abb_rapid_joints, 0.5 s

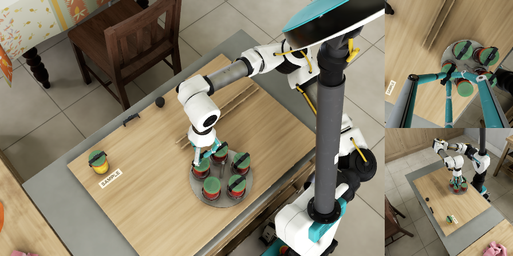R joints 130 14 -89 95 -67 95 81, 472 89 155, 1 -1 -100, -100 -1 -1, 15, tips 0 -14 199, 12 7 200, -13 7 200. Torso joints 148. Base. Camera 33 514 1461, 36 -32 -88, -67 -75 0
MoveAbsJ [130.5,13.9,-89.1,94.8,-66.9,94.8,81.3], vmax, fine, tool0;
g_MoveTo 15.4;
Set_thumb [0.0,-13.9,199.3];
Set_index [11.7,7.1,199.6];
Set_middle [-12.8,7.3,199.9];
Set_torso [148.3];
Set_base [0.0,0.0,0.0];

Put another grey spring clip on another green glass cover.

MoveAbsJ [130.0,13.9,-89.4,95.8,-67.1,94.0,82.9], vmax, fine, tool0;
g_MoveTo 1.0;
Set_thumb [0.0,-9.1,197.9];
Set_index [4.0,2.3,196.7];
Set_middle [-4.6,2.6,197.3];
Set_base [0.0,0.1,0.0];
